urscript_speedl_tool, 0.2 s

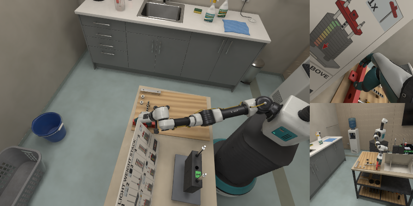R -6 962 531, 2 99 17, -99 0 12, 56, tips 15 11 124, 24 83 125, 6 82 125, -10 40 66, -21 39 60. Base. Camera 1048, 6 80 60, 100 -7 0

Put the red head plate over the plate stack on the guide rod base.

speedl(in_tool([-0.001, -0.002, 0.000, 0.02, 0.00, 0.01]), a=5)
rq_move(106)
set_thumb([0.000, 0.000, 0.000])
set_index([0.000, 0.000, 0.000])
set_middle([0.000, 0.000, 0.000])
set_ring([0.000, 0.000, 0.000])
set_little([0.000, 0.000, 0.000])
set_base([0.000, 0.000, 0.00])
